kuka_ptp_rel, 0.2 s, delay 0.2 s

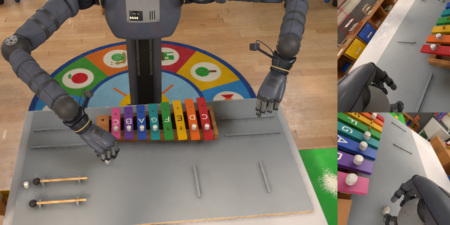R joints 75 40 -84 80 100 -52 -34, 604 -139 45, 0 0 -100, 40 92 0, 15, tips 15 26 125, 15 67 125, 7 44 74, -10 40 66, -21 40 59. L joints 107 79 -110 102 101 -50 -14, 521 375 140, 0 0 -100, -84 55 0, 14, tips 15 -27 124, 15 -68 126, 6 -43 74, -10 -40 66, -22 -39 59. Torso joints 634. Camera 1476 -10 1104, -70 6 -71, 7 100 1

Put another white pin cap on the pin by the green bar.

R: PTP_REL {A1 -0.84, A2 -0.25, A3 -0.03, A4 -0.47, A5 -0.26, A6 0.61, A7 -0.50}
R: GRIP(14.6)
